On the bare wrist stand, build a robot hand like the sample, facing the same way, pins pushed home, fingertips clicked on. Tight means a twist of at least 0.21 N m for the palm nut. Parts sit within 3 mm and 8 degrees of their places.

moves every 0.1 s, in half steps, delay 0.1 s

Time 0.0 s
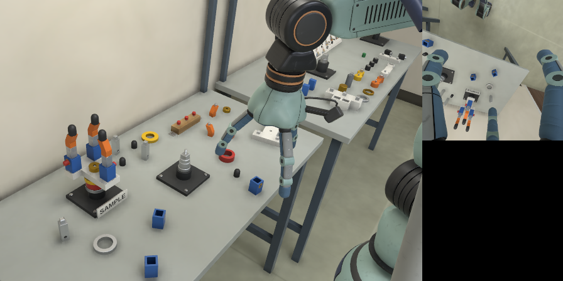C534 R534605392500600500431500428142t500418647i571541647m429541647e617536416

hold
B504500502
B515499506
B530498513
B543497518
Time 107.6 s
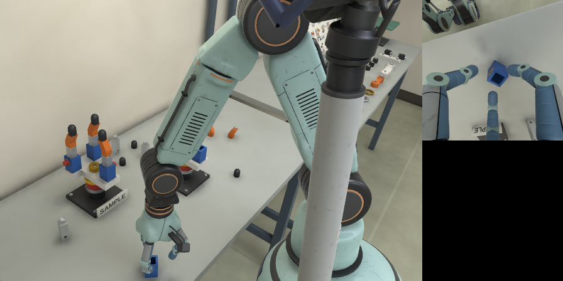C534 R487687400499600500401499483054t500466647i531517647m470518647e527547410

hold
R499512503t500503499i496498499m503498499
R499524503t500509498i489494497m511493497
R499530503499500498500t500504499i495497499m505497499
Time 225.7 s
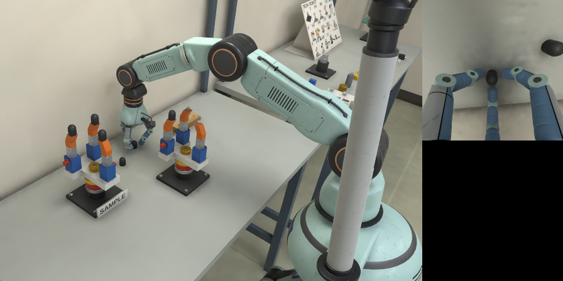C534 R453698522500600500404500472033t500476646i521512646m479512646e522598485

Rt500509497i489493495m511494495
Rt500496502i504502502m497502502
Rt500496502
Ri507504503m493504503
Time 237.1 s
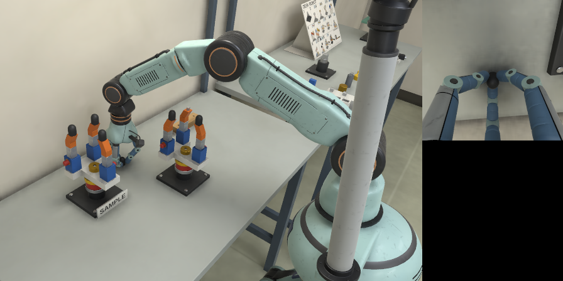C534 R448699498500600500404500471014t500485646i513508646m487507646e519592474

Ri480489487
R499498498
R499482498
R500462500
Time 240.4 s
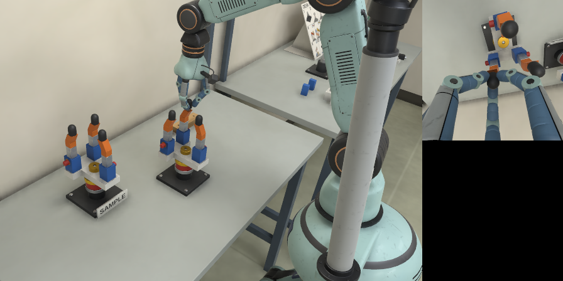C534 R497642500500600501401500483014t500486646i514508646m487508646e566543462

R500512500499500498500
R500514500
R498514501
R498516501
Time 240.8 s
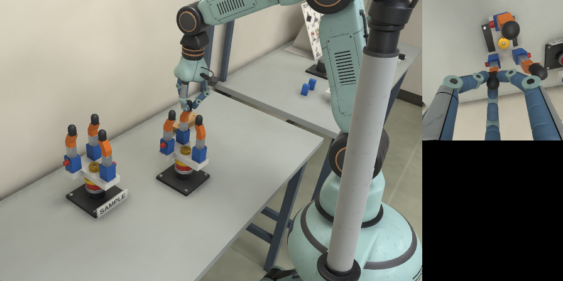C534 R497644500501600500401501483014t500486646i513508645m487508645e565544462

R498518501
hold
R500510500
hold
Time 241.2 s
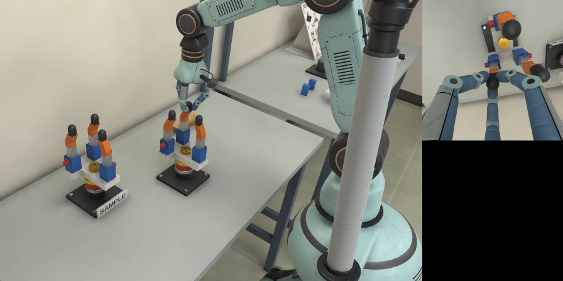C534 R497645500501600501401501483014t500486646i513508645m487507645e564544462

Ri480489488
Rt500511495i485492492m514492492
R500508500t500504499i495497498m505497498
R500504500t500499500i501500500m499500500
R498502501t500497500i502501500m497501500
R498498501t500495500i504502500m496502500
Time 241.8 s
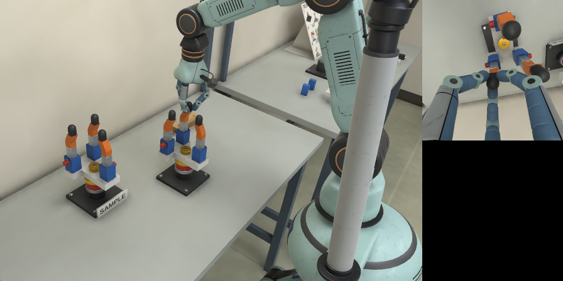C534 R497645500501600500401501483016t500484646i514508645m487508645e565544462

R500486500t500483500i514509501m485509501
R500472500t500483500i515509501
R500454500t500488500i510506501m489506501
R500442500t500497500
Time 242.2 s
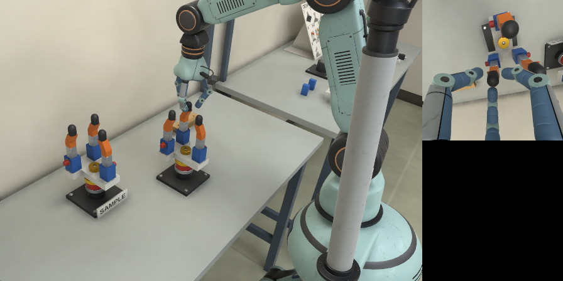C534 R497642500501600500401501483041t500471646i524514646m476514646e566543462

R500438500m499501500
R499440498
R499450498
R500462500
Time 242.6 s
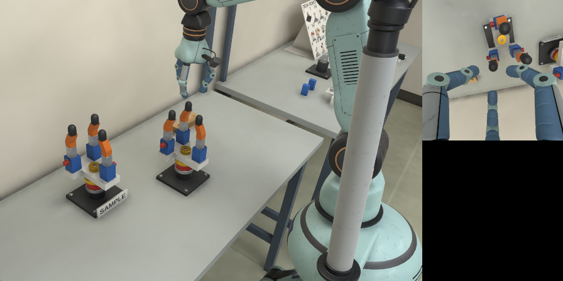C534 R497629500501600500401501483050t500467646i528517646m472516647e569542460

R500480500
hold
R498500501
hold
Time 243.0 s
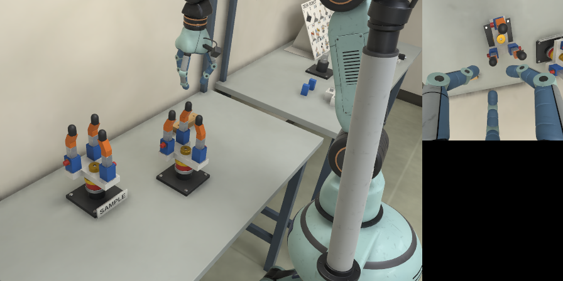C534 R497624500501600500401501483050t500467646i528517646m472517647e570541459

hold
hold
hold
hold
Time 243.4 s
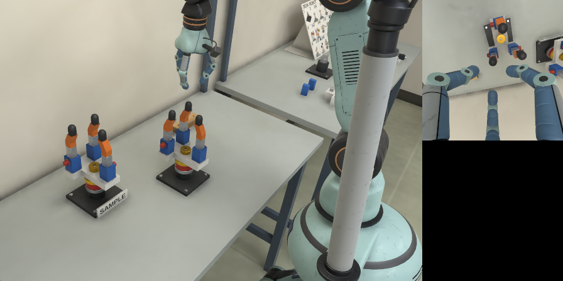C534 R496624500501600500401501483050t500467646i528517646m472517647e570541459

hold
hold
hold
hold
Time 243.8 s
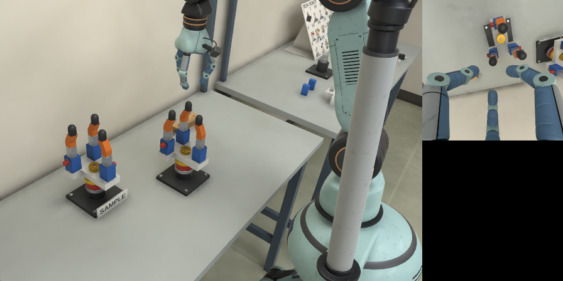C534 R496624500501600500401501483050t500467646i528517646m472517647e570541459

done
